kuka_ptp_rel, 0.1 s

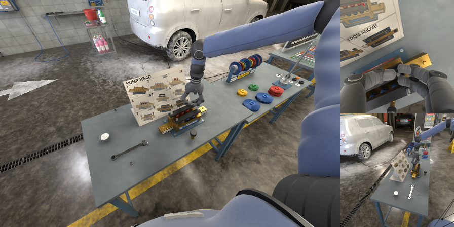R joints 114 46 -128 109 -66 9 -107, 726 -333 100, 0 0 -100, -24 -97 0, 3, tips 0 -15 158, 15 10 160, -15 12 161. Torso joints 720. Base. Head -15 46. Camera 134 -29 696, 67 -18 -72, -26 -97 0

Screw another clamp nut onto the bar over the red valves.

PTP_REL {A1 -0.45, A2 0.24, A3 0.75, A4 -0.01, A5 -0.52, A6 -0.24, A7 10.45}
GRIP(0.0)
SET_middle({middle_x 0.0, middle_y -1.0, middle_z 0.1})
